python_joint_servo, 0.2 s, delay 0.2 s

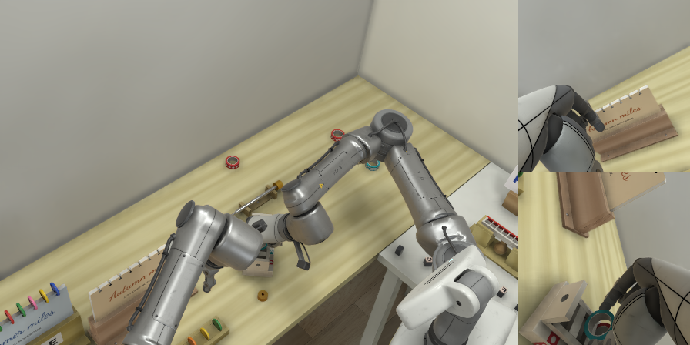R joints 81 61 -65 129 -127 88 -132, 542 -156 68, 24 -37 -90, 88 48 4, 23, tips 14 22 134, 17 74 135, 7 49 68, -11 47 60. L joints 100 64 -55 111 -96 97 -112, 526 128 272, 0 0 -100, -100 0 0, 43, tips 12 -10 134, 16 -92 135, 6 -47 80, -11 -44 72. Torso joints 501. Base. Camera 68 688 1321, 35 -60 -72, -82 -56 7
right.servo_j([1.420, 1.061, -1.132, 2.247, -2.224, 1.543, -2.301])
right.gripper.move(0.023)
right.move_thumb(0.014, 0.022, 0.134)
right.move_index(0.017, 0.074, 0.135)
right.move_middle(0.007, 0.049, 0.068)
right.move_ring(-0.011, 0.047, 0.060)
left.servo_j([1.740, 1.113, -0.958, 1.938, -1.682, 1.701, -1.948])
left.gripper.move(0.043)
left.move_thumb(0.012, -0.010, 0.134)
left.move_index(0.016, -0.092, 0.135)
left.move_middle(0.006, -0.047, 0.080)
left.move_ring(-0.011, -0.044, 0.072)
torso.move(0.501)
base.move(0.000, 0.000, 0.000)

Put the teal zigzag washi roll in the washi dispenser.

right.servo_j([1.414, 1.056, -1.145, 2.248, -2.245, 1.549, -2.298])
right.gripper.move(0.008)
right.move_thumb(0.015, 0.039, 0.130)
right.move_index(0.019, 0.058, 0.131)
right.move_middle(0.007, 0.048, 0.068)
left.move_thumb(0.012, -0.011, 0.134)
